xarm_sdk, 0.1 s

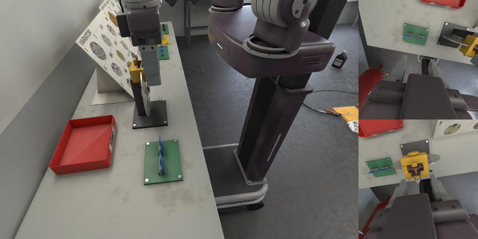R 377 60 1075, 0 -1 -100, 1 -100 1, 60. L 354 268 1111, -1 0 -100, 0 -100 0, 56. Base. Camera 333 631 1303, -6 -73 -68, -99 12 -4
right.set_servo_cartesian([377.2, 60.5, 1074.8, 179.4, -0.2, 0.4])
right.set_gripper_position(543)
left.set_servo_cartesian([354.1, 267.5, 1111.4, 179.9, 0.3, 0.0])
left.set_gripper_position(506)
base.move(0.0, 0.0, 0.0)

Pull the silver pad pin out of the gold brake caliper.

right.set_servo_cartesian([381.2, 83.5, 1074.8, 180.1, -0.3, 0.5])
left.set_servo_cartesian([354.1, 267.4, 1111.4, 179.9, 0.3, 0.0])
